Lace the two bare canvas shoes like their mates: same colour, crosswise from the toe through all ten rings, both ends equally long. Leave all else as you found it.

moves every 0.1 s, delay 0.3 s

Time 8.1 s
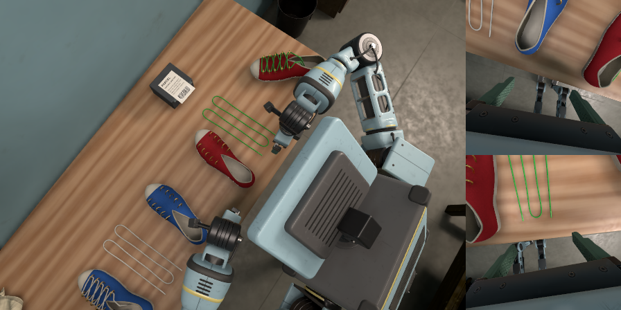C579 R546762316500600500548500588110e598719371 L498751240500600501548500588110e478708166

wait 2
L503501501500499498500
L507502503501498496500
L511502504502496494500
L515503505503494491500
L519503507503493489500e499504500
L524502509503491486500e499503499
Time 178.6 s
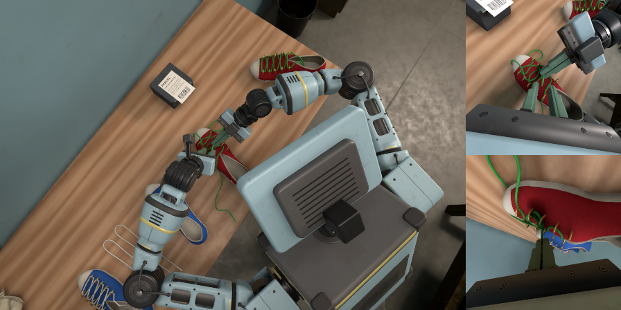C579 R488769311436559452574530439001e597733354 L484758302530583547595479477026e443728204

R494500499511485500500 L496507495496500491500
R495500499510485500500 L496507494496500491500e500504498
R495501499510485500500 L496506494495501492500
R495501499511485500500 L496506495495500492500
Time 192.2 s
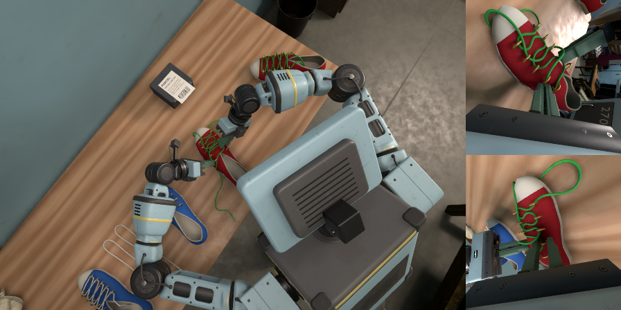C579 R496776312467582453574554540016e590731351 L486778296569567526572434479003e444744205

L500501494493506498500
L501501490490508497500
L501500489489509497500
L502499488489507496500
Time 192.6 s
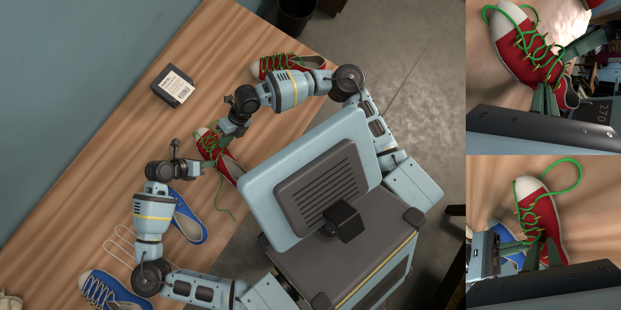C579 R496776312467581452574554540015e590731351 L486778295571567521570432479003e444744206

L504495485490500496500
L506492481492493496500
L509493478493490496500
L513495478492489495500
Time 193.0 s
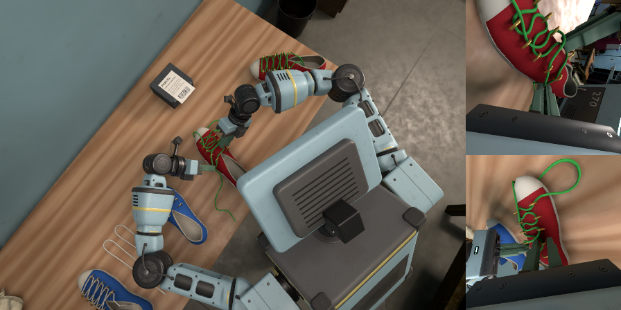C579 R496776312467582452574553540015e590731351 L486778291575566503565426482003e445744212

L512497481493490496500e497496474
L510498485495493497500
L507498489496495498500
R500499500500500501512 L504500493497497498500
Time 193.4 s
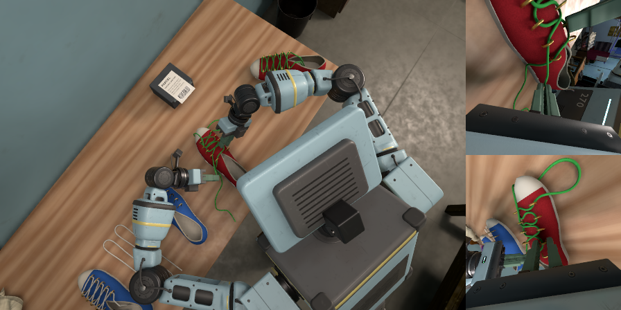C579 R496776312467582453574553540015e589731351 L491775281579561506561421503003e443743201

hold
hold
hold
R500500501
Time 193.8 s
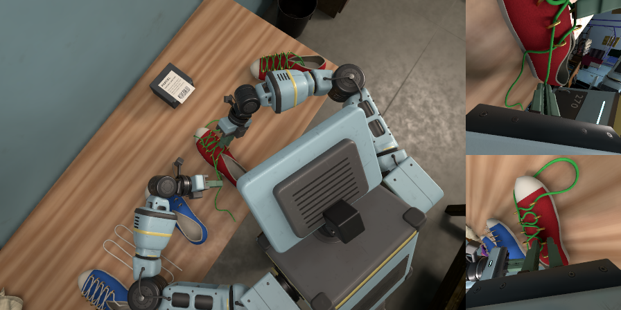C579 R496776312467581453574554540024e590731351 L494775277580559509558419511003e443742195

R502495503
R504488503500501500493
R502479494503504501500
R498473481505507503500
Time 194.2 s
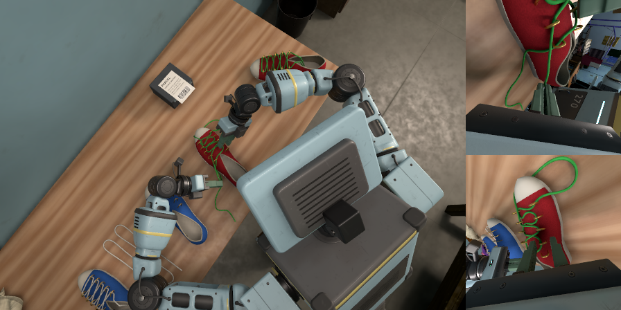C579 R496775313466581453574554540027e590730351 L494775277580559509558419511003e443742195

R495475469507510505500
R493485464508512505500
R492498463508512505500e486469488
R493509465507511505497
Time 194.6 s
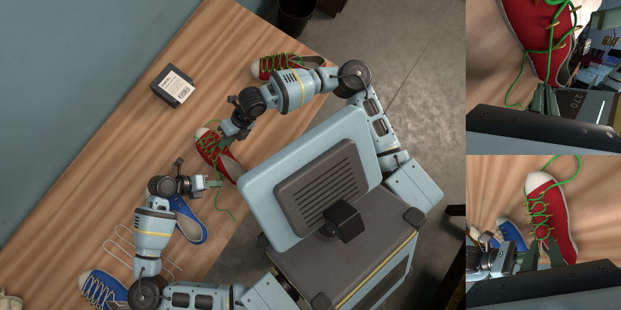C579 R496766308460583460575554537020e591724351 L494775277580559509558419511003e443742195

R495514471506509505500 L500500500
R496516479504507503500
R495513489502504502500
R495509496
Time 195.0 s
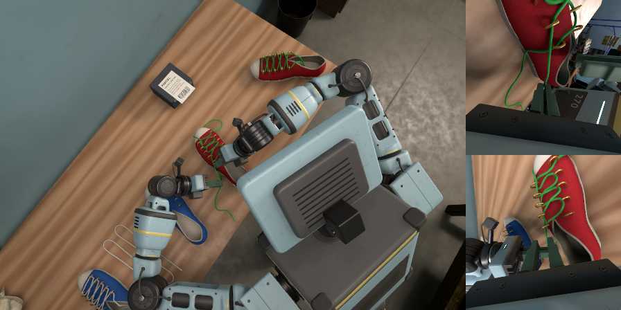C579 R494765294449583477577556532017e586712347 L494775277580559509558419511003e443742195

R497505499
hold
hold
R499505501500502499497
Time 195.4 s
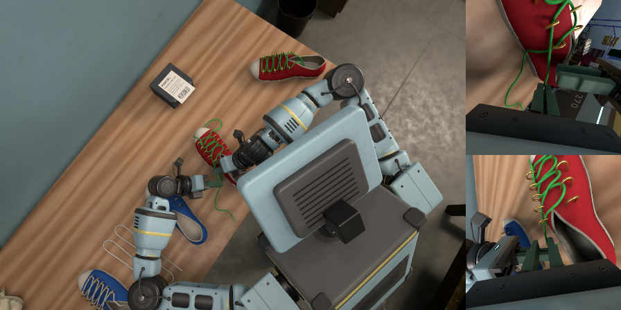C579 R491771288445582484577557529017e580711343 L494775277580559509558419511003e443742195

R498509501500503499500
R497510500500503500500
R497508499500503500500e495501497
R498505500500502500500e497500498
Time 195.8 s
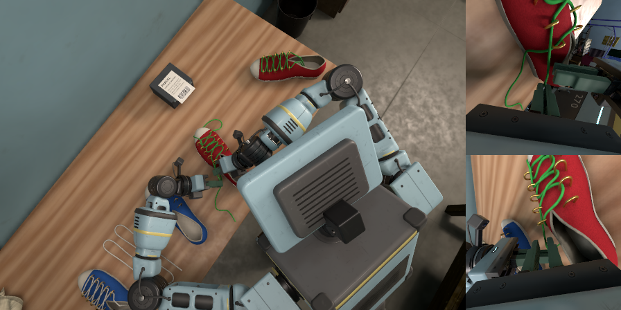C579 R491773289445582485578557528014e579712343 L494775277580559509558419511003e443742195

Re499499499
hold
R500502500500500500486
hold
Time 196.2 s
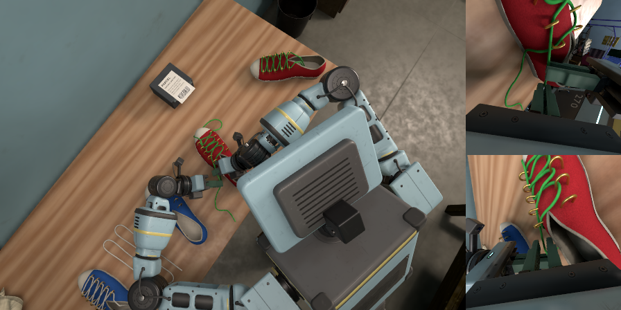C579 R490775288445582487578557525014e578713342 L494775277580559509558419511003e443742195

hold
hold
R500499500
hold
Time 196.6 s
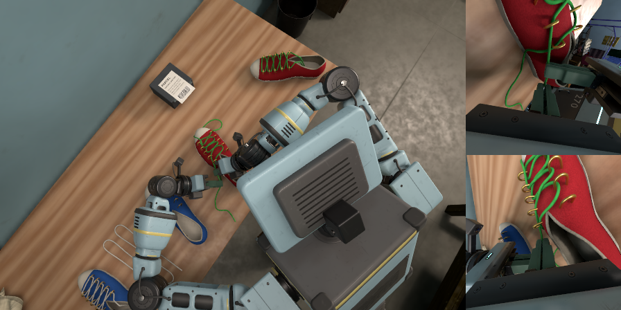C579 R490776288445582487578557525001e578713342 L494775277580559508558419511003e443742195

hold
hold
L500500500500500500510
L500500500500500500507
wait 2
L497498499
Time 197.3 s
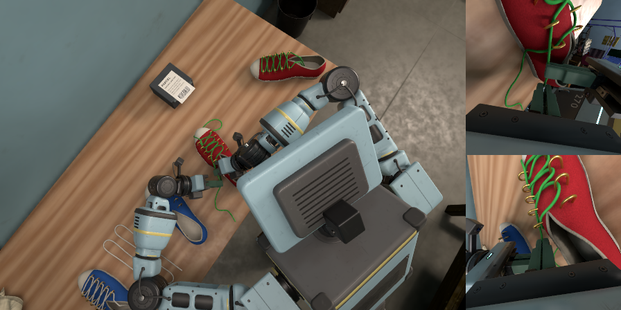C579 R490776288445582487578557525001e578712342 L494775277580559508558419511011e443742195

L492494499
R499497502 L488492502502501501500
R497491505498502501500 L486493507506503502500
R495483512496504502500 L487496512510505503503
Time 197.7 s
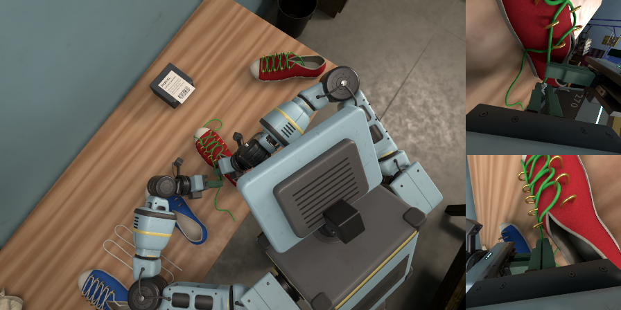C579 R490776288445582487578557525001e578712342 L493774277580559508558419511009e443742195

R494476520494506503500 L489499516513507504500
R497478523492507503500 L491501518514508505500
R502488523492507503500e520501511 L491501519514508505500
R504496518494506503500 L491501519514507505500
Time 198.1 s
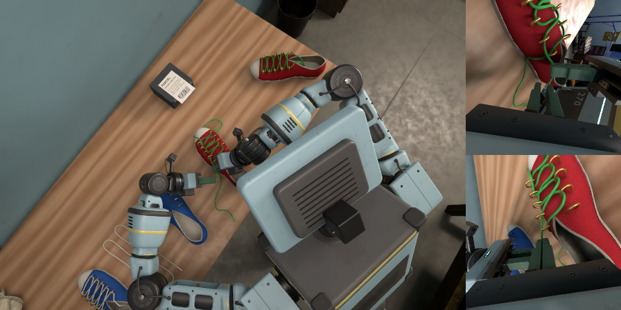C579 R488770292442580486578559519001e580712343 L487771280579561511561421498012e443742196

R504498512496504502500 L491502519514507505500
R502499506498502501500 L491501519514508505500e502500513
L491502519514508505500e502499513
L491501519514507505500
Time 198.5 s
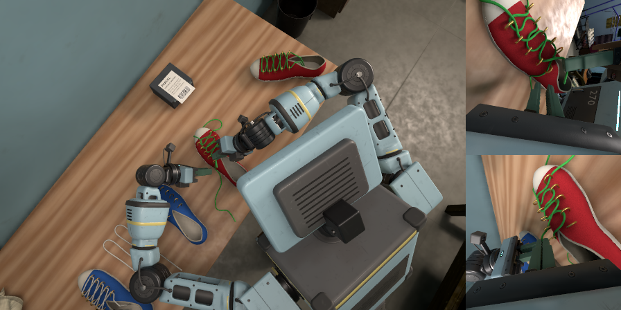C579 R489765301437576484577564505001e588712348 L483772289576564515565429474012e444743202

L491501518514507505500
L492501516513507504500
L494501514511506503500
L495501510508504503500
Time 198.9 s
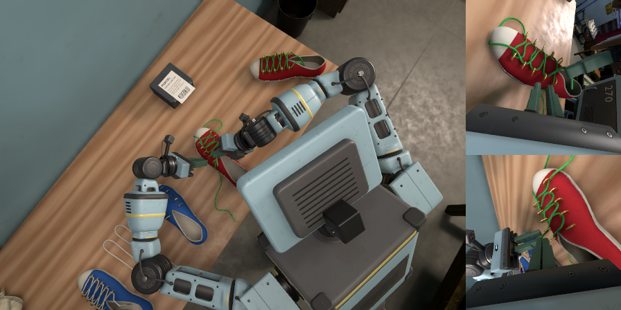C579 R489765302437576483576565504001e589713349 L479772297573565520565442452012e445744208

L497501506505502502500
L498500503
hold
L500500501500500500500
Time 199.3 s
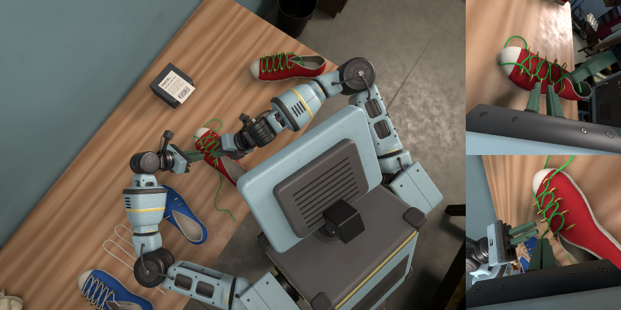C579 R489765302437576483576565504001e589713349 L476773303572565524563453439012e446745213

hold
hold
L501502501500502500500
L502504502500503500500
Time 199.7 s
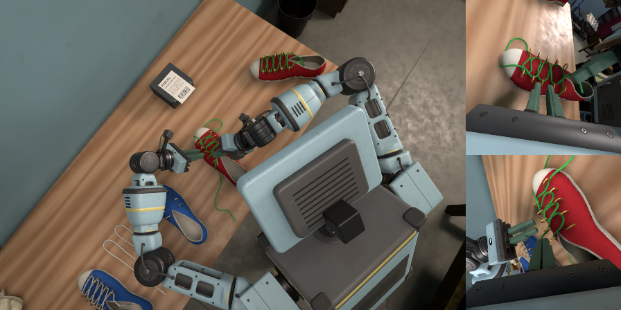C579 R489765302437576483576565504001e589713349 L476773303572565524563454438012e446745213

L505506503500502500500
L506507503500501500500
L506506503
L505504502
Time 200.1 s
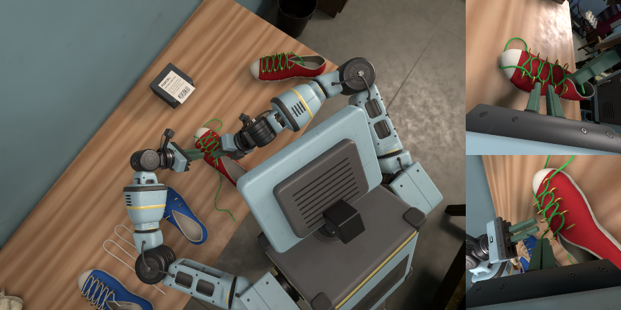C579 R489765302437576483576565504001e589713349 L477774304573565522561454436012e446746215

L503503501
L501501500
hold
L500500500500500500488
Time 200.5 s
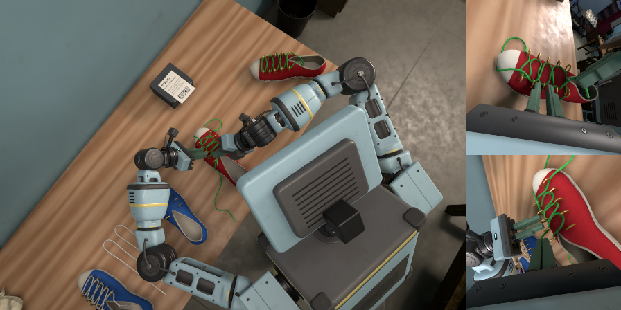C579 R489765302437576483576565504001e589713349 L479776305573565522561454436012e447747216

hold
hold
hold
R501500501499500500500
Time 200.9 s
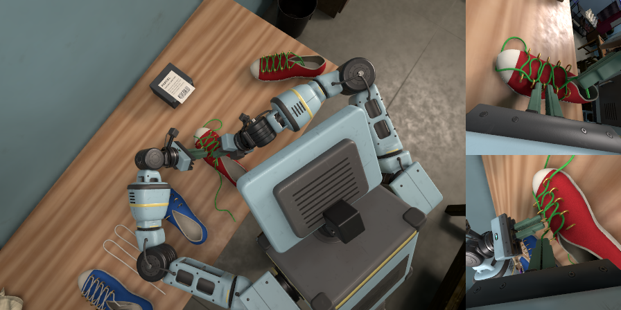C579 R489765302437576483576565504001e589713349 L479776305573565522561454436004e447747216

R505500505498501500500
R511501509498503501500
R520501516496506502500
R528502524494507503500
